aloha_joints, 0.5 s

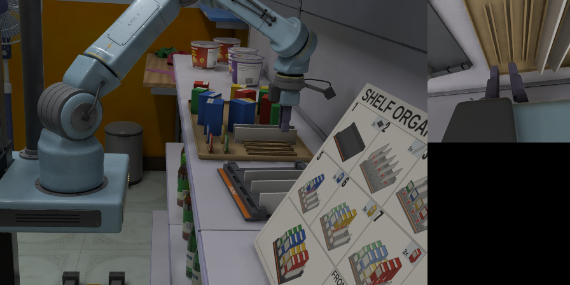R joints -39 42 -68 102 20 78 113, 545 -44 77, 0 0 -100, -3 100 0, 16. Torso joints 541. Base. Camera 251 -1193 413, 11 94 -31, 99 -10 6
[-0.673, 0.733, -1.183, 1.785, 0.354, 1.362, 1.975, 0.22, 0.541, 0.000, 0.000, 0.000]

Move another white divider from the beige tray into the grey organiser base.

[-0.831, 0.770, -1.200, 1.773, 0.389, 1.388, 2.129, 0.22, 0.541, 0.000, 0.000, 0.000]
